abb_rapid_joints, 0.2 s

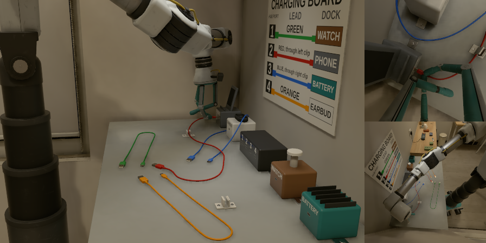R joints 55 0 -62 52 -142 86 65, 601 78 8, 10 -8 -99, -93 34 -13, 37, tips 0 63 146, 6 -1 168, -5 -1 168. Torso joints 447. Base. Camera -8 -1018 362, 40 88 -27, 91 -41 0
MoveAbsJ [54.9,0.1,-61.9,52.3,-141.6,86.1,64.7], vmax, fine, tool0;
g_MoveTo 36.8;
Set_thumb [0.0,62.9,145.8];
Set_index [6.1,-0.9,168.4];
Set_middle [-5.4,-0.6,168.4];
Set_torso [447.4];
Set_base [0.0,0.0,0.0];

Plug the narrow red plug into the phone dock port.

MoveAbsJ [55.4,-0.3,-61.8,50.9,-141.6,85.9,63.5], vmax, fine, tool0;
g_MoveTo 41.7;
Set_thumb [0.0,62.8,145.9];
Set_index [-8.9,-3.0,160.7];
Set_middle [9.4,-3.8,159.6];
Set_base [0.0,-0.1,0.0];
